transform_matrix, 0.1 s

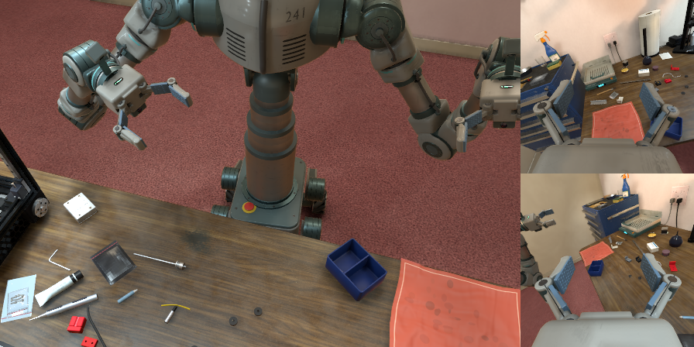R 425 -115 334, 53 85 -7, 82 -53 -23, 96. L 420 401 353, 97 -22 -7, -23 -91 -34, 96. Base. Camera 890 120 793, -64 -11 -76, -16 99 -1
right matrix: 0.229 0.819 0.527 0.425 -0.060 -0.528 0.847 -0.115 0.972 -0.225 -0.072 0.334; gripper: 0.096
left matrix: -0.010 -0.232 0.973 0.420 -0.347 -0.911 -0.221 0.401 0.938 -0.340 -0.072 0.353; gripper: 0.096
base: 0.000 0.000 0.000

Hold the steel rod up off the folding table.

right matrix: 0.235 0.827 0.511 0.428 -0.028 -0.520 0.854 -0.117 0.972 -0.215 -0.099 0.327
left matrix: 0.009 -0.266 0.964 0.422 -0.359 -0.901 -0.245 0.396 0.933 -0.344 -0.103 0.347
